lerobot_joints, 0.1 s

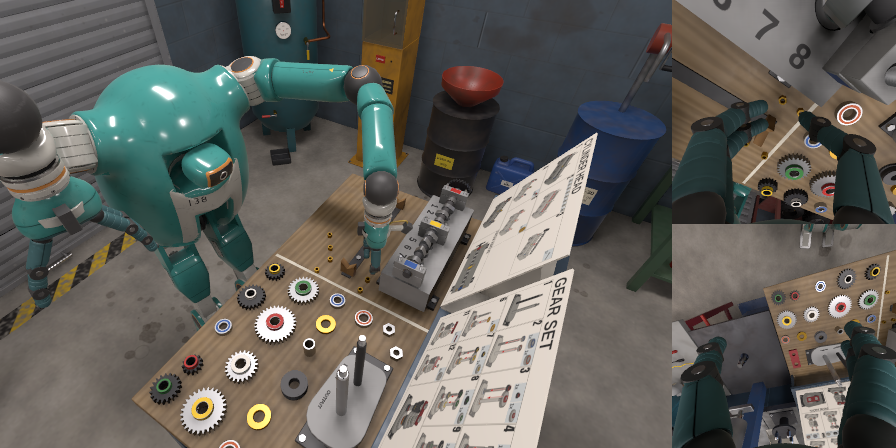R joints 125 85 -84 96 -62 107 131, 418 -319 1205, 0 1 -100, 0 100 1, 126, tips 0 -75 146, 12 74 147, -12 74 147. L joints 102 49 -98 79 -76 71 1, 550 172 902, -1 0 -100, 70 -71 0, 33, tips 0 25 144, 12 -25 146, -12 -25 146. Torso joints 471. Base. Camera 901 -341 1629, -49 53 -70, 73 69 1
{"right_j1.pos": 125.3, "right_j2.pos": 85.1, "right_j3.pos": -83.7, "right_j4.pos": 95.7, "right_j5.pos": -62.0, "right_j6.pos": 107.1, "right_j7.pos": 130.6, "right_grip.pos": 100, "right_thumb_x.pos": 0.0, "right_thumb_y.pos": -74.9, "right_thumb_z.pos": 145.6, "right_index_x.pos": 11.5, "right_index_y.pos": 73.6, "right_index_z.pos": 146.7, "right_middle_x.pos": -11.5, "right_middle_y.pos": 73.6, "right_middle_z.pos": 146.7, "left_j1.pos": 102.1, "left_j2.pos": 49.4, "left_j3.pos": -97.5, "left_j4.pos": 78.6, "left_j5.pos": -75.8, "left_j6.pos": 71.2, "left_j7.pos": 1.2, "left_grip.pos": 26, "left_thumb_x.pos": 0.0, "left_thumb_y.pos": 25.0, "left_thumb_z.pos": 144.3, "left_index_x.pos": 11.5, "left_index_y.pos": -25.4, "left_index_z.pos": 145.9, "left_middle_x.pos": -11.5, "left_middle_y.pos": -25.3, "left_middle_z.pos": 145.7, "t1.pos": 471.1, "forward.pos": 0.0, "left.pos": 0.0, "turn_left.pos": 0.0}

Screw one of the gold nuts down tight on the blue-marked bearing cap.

{"right_j1.pos": 125.3, "right_j2.pos": 85.2, "right_j3.pos": -83.7, "right_j4.pos": 95.8, "right_j5.pos": -62.0, "right_j6.pos": 107.1, "right_j7.pos": 130.6, "right_grip.pos": 100, "right_thumb_x.pos": 0.0, "right_thumb_y.pos": -74.9, "right_thumb_z.pos": 145.6, "right_index_x.pos": 11.5, "right_index_y.pos": 73.6, "right_index_z.pos": 146.8, "right_middle_x.pos": -11.5, "right_middle_y.pos": 73.6, "right_middle_z.pos": 146.8, "left_j1.pos": 99.2, "left_j2.pos": 48.0, "left_j3.pos": -98.1, "left_j4.pos": 77.7, "left_j5.pos": -77.5, "left_j6.pos": 68.5, "left_j7.pos": 0.4, "left_grip.pos": 21, "left_thumb_x.pos": 0.0, "left_thumb_y.pos": 20.0, "left_thumb_z.pos": 143.3, "left_index_x.pos": 11.5, "left_index_y.pos": -20.4, "left_index_z.pos": 144.9, "left_middle_x.pos": -11.5, "left_middle_y.pos": -21.4, "left_middle_z.pos": 144.7, "t1.pos": 471.2, "forward.pos": -0.1, "left.pos": 0.2, "turn_left.pos": 0.0}
